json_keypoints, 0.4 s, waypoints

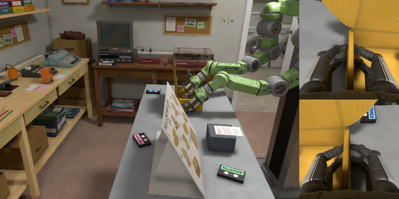R 653 -67 910, 74 -1 -67, -6 -100 -6, 5, tips 19 -12 144, 18 9 144, -18 9 144, -18 -11 144. L 672 143 912, 74 -9 -66, -7 -100 6, 7, tips 19 12 145, 18 -10 145, -18 -13 145, -18 10 145. Base. Camera 961 1432 1522, -6 -91 -40, -100 6 1
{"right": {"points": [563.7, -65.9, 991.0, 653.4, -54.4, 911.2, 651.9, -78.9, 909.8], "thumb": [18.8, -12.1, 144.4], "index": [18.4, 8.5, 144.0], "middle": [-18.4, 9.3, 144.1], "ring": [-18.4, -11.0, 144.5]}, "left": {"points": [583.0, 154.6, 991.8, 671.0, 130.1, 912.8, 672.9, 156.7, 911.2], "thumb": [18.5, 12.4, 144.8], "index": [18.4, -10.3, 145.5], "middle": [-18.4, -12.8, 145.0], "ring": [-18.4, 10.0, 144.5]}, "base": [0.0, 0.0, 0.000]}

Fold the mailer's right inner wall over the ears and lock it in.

{"right": {"points": [562.0, -63.9, 958.7, 655.1, -57.8, 882.6, 653.5, -77.7, 881.7], "thumb": [18.8, -11.4, 144.6], "index": [18.4, 4.9, 142.9], "middle": [-18.4, 7.3, 143.6], "ring": [-18.4, -6.3, 142.9]}, "left": {"points": [576.8, 154.8, 966.9, 668.0, 133.8, 891.2, 669.5, 153.8, 890.1], "thumb": [18.6, 11.0, 144.2], "index": [18.4, -5.2, 143.6], "middle": [-18.4, -9.4, 143.9], "ring": [-18.4, 7.1, 143.8]}, "base": [-0.4, 0.0, -0.001]}
